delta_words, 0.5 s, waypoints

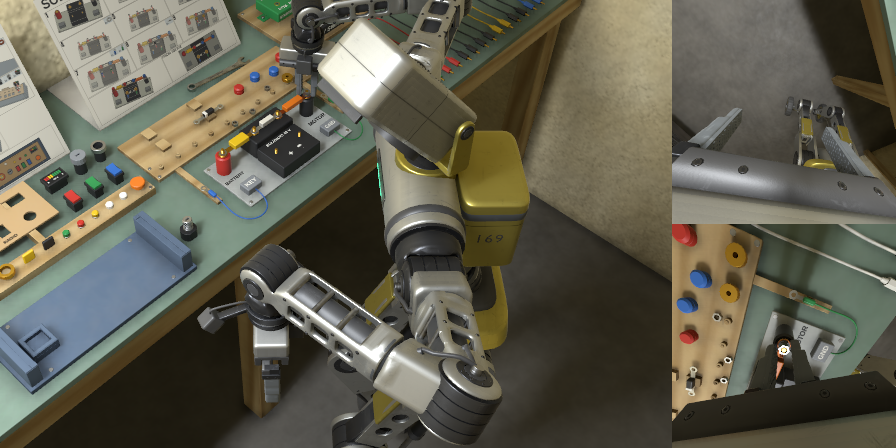R -14 1342 1513, 0 100 0, 99 0 -15, 20. L -50 1164 718, 0 100 0, -5 0 100, 110. Base. Camera 2279, 3 76 64, 100 -4 0

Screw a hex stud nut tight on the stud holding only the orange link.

R up 9 ccw 24 close 5 L right 0 B500500500
